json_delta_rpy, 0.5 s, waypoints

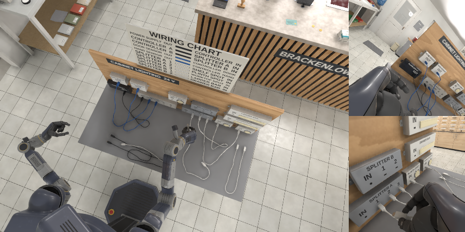R 654 -226 157, 59 25 -77, 39 -92 0, 1, tips 16 35 124, 16 58 126, 7 45 62, -10 43 56, -22 42 51. L 401 446 180, 34 -93 -14, -94 -34 0, 19, tips 15 -23 124, 15 -71 125, 7 -43 74, -10 -40 66, -22 -39 59. Base. Camera 312 -255 1402, 30 10 -95, 34 -94 0

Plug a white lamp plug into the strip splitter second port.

{"right": {"position": {"x": 57.2, "y": -89.8, "z": 26.9}, "rotation": {"roll": -0.3, "pitch": 0.0, "yaw": -20.0}, "grip": 0.00, "thumb": {"thumb_x": 2.1, "thumb_y": 14.9, "thumb_z": -4.4}, "index": {"index_x": 2.5, "index_y": -14.6, "index_z": -5.5}, "middle": {"middle_x": 0.0, "middle_y": 0.0, "middle_z": 1.0}, "ring": {"ring_x": -0.4, "ring_y": -0.4, "ring_z": -0.1}, "little": {"little_x": 0.4, "little_y": 0.0, "little_z": 0.0}}, "left": {"position": {"x": -0.1, "y": 0.0, "z": 0.0}, "rotation": {"roll": -0.1, "pitch": 0.0, "yaw": 0.0}, "thumb": {"thumb_x": 0.1, "thumb_y": 0.0, "thumb_z": 0.0}, "index": {"index_x": -0.1, "index_y": 0.3, "index_z": 0.0}, "middle": {"middle_x": 0.0, "middle_y": -0.1, "middle_z": 0.2}, "ring": {"ring_x": 0.0, "ring_y": 0.0, "ring_z": 0.1}, "little": {"little_x": -0.1, "little_y": 0.2, "little_z": -0.5}}, "base": {"forward": 0.0, "left": -0.1, "turn_left": 0.0}}
